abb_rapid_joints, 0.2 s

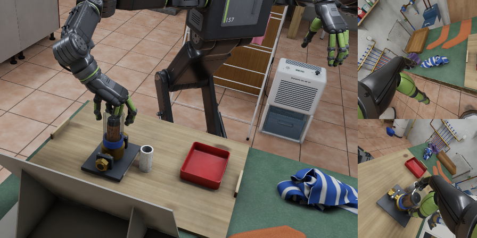R joints 108 82 -117 57 135 -82 -92, 397 -580 166, 1 1 -100, 49 87 1, 63, tips 13 8 124, 24 86 125, 7 86 126, -10 41 59, -22 41 53. L joints 101 13 -70 92 64 -103 72, 505 -11 363, 0 0 -100, -100 0 0, 96, tips 15 12 123, 21 -106 124, 4 -106 125, -13 -107 122, -28 -104 102. Torso joints 427. Base. Camera 1205 -846 777, -71 41 -57, 42 90 12
T_ROB_R: MoveAbsJ [107.6,81.8,-117.4,56.6,135.5,-82.4,-92.0], vmax, fine, tool0;
T_ROB_R: g_MoveTo 63.1;
T_ROB_R: Set_thumb [13.5,7.8,124.2];
T_ROB_R: Set_index [24.0,85.9,125.4];
T_ROB_R: Set_middle [6.5,86.1,125.5];
T_ROB_R: Set_ring [-10.0,40.9,59.4];
T_ROB_R: Set_little [-22.2,40.7,53.4];
T_ROB_L: MoveAbsJ [100.7,13.3,-70.4,92.4,64.3,-102.9,71.8], vmax, fine, tool0;
T_ROB_L: g_MoveTo 96.0;
T_ROB_L: Set_thumb [15.0,12.0,123.1];
T_ROB_L: Set_index [21.1,-105.6,124.2];
T_ROB_L: Set_middle [4.0,-106.2,125.3];
T_ROB_L: Set_ring [-12.6,-106.9,121.5];
T_ROB_L: Set_little [-28.1,-104.4,102.2];
Set_torso [427.2];
Set_base [0.0,0.0,0.0];

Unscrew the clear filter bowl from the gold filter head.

T_ROB_R: MoveAbsJ [110.5,92.3,-113.8,72.9,123.7,-66.7,-63.4], vmax, fine, tool0;
T_ROB_R: g_MoveTo 62.2;
T_ROB_R: Set_thumb [14.8,8.2,124.2];
T_ROB_R: Set_index [24.0,85.4,125.5];
T_ROB_R: Set_middle [6.5,85.2,125.5];
T_ROB_R: Set_ring [-10.0,40.1,64.8];
T_ROB_R: Set_little [-21.2,39.6,57.1];
T_ROB_L: MoveAbsJ [100.6,13.3,-70.4,92.4,64.3,-102.9,71.7], vmax, fine, tool0;
